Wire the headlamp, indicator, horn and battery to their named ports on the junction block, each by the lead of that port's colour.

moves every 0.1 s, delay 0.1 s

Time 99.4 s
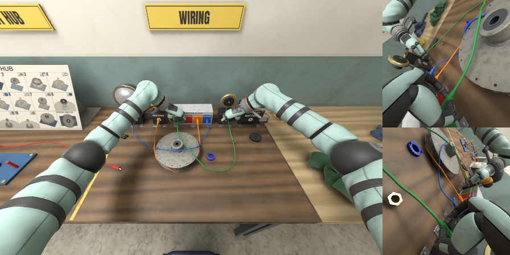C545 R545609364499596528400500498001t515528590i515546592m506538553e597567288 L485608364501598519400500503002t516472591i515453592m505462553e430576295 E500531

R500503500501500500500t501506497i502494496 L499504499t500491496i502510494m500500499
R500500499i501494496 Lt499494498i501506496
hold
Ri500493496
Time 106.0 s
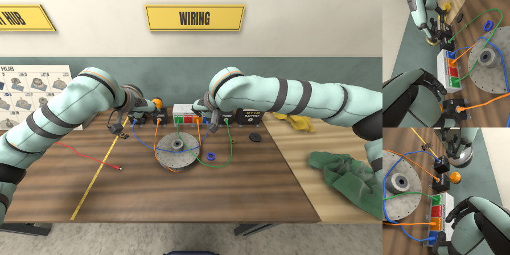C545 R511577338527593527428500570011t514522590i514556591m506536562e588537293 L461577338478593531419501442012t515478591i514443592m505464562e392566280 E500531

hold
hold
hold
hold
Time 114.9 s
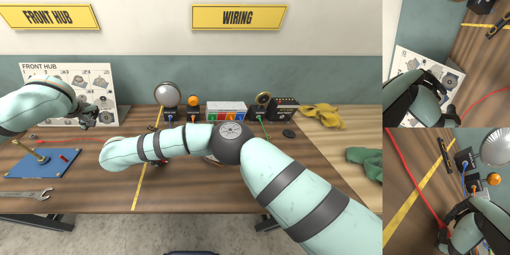C545 R474612317536593489529500596002t515528590i515547592m506537554e523549291 L410581336463593500500500400013t514478591i514442592m505464562e376554260 E500531

R518459499t501511495i502489494e518472508 L507498499
R523456499t501512494i503488493e522463506 L509499499
R528456499t501513493i503487492e524457503 L512500499
R532458499t502514492i503486491 L515501498
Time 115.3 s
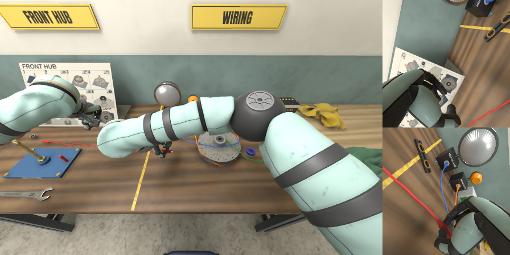C545 R483594317536593490529499596002t515528591i515547592m506538553e533533294 L413582336463593500500500400013t514478591i514442592m505464562e377555262 E500531

R536463499 L517502498
R539466500 L517504499
R543470500 L517508499
R545474499e542485499 L517510499
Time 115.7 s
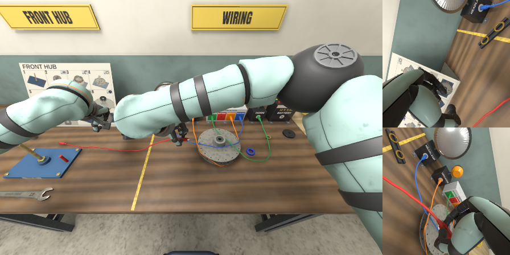C545 R502578317535593490529500596002t515528590i515547592m506538553e550519293 L421585336462593500500500400013t514478591i514442592m505464562e379557266 E500531

R547479499 L515511499
R549482499 L514513499
R549485499 L513514499501500500500
R550488499e548500491 L512515498
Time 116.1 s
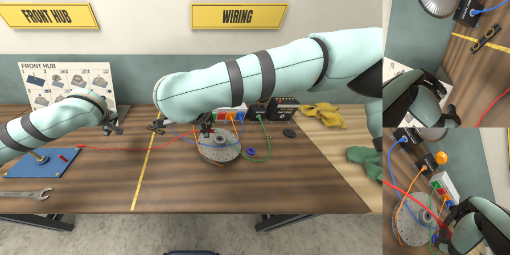C545 R520571317535593490529500596002t515528590i515547592m506538553e571513290 L426590335463593500500500400013t514478591i514442592m505464562e382561269 E500531

R551490499e550507490 L510516498
R551492499 L509517499
R551494500 L507519499
R551495500 L506519499
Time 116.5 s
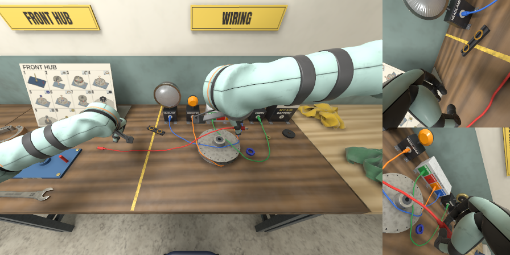C544 R542569317535593490529500596002t515528590i515547592m506538553e593516284 L430600336463593500500500400013t514478591i514442592m505464562e384567271 E500531

R548496499 L505518499
R542497499e536516480 L504516499
R533498499 L503512499
R523498499 L502509499
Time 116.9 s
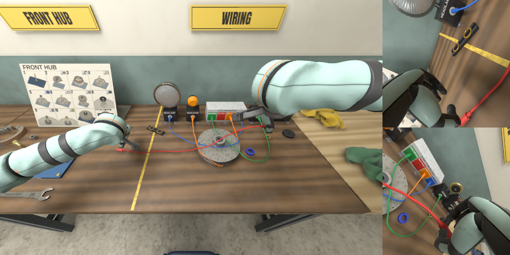C544 R561568317535593489529500596002t515528590i515547592m506538553e609522274 L431607336463593500500500400013t514478591i514442592m505464562e385571271 E500531

R511498499 L500504499
hold
hold
R500499499
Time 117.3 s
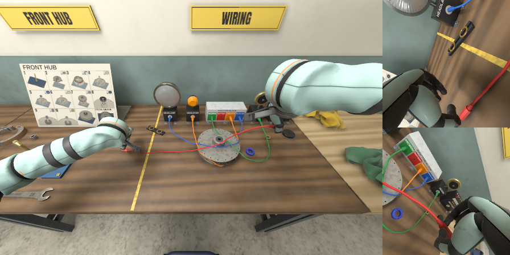C544 R564568317536593489529500596002t515528590i515547592m506538553e611522272 L431609336463593500500500400013t514478591i514442592m505464562e385572271 E500531

hold
L499501496500501500500
L496507492500505500500
L494513490500507500500
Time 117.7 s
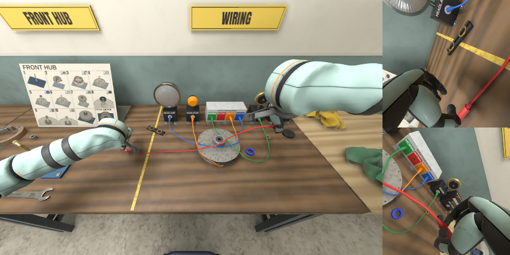C544 R564568317536593489529500596002t515528590i515547592m506538553e611522272 L430611334462593502496500400013t514478591i514442592m505464562e383572269 E500531

L495516491500506500500
L496515494500504500500
L498511496
L500506498
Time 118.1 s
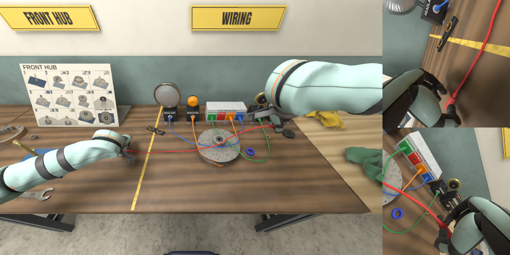C544 R564568318536593489529500596002t515528590i515547592m506538553e611522272 L429617332463593504490500401013t514478591i514442592m505464562e381575264 E500531

L501502499
hold
hold
Lt500495500i500505500
hold
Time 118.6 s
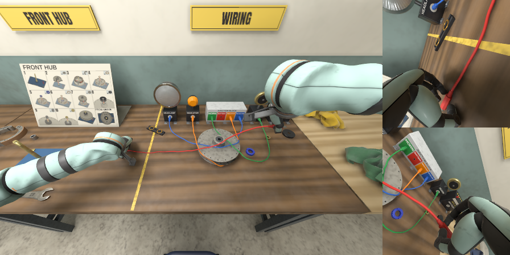C544 R564568318536593489529500596002t515528590i515547592m506538553e611522272 L429618332463593504490500401012t514478591i514443592m505464562e381575264 E500531

Li501505500
Li501505500
Li501505500
Lt500499500i500505500
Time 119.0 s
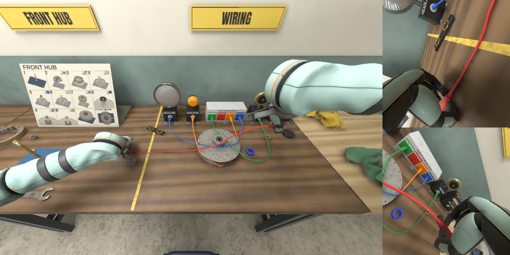C544 R564568318536593489529500596002t515528590i515547592m506538553e611522272 L429618332463593504490500401004t515473591i515449592m505464562e381575264 E500531

Rt501514493 Lt500498500i500505500
Lt500499500i499500500
Lt500500499i500501499
Lt501497498i501503498m500500498
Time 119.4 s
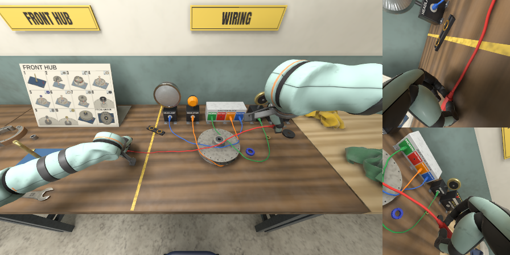C544 R564568318536593489529500596002t515528591i515547592m506538553e611522272 L429618332463593504490500401003t514473591i515451591m505464562e381575264 E500531

Lt501496497i501506497m500500497
Li501504498
Lt500497499i500503499m500500497
Lt500498500i500502500m500500497
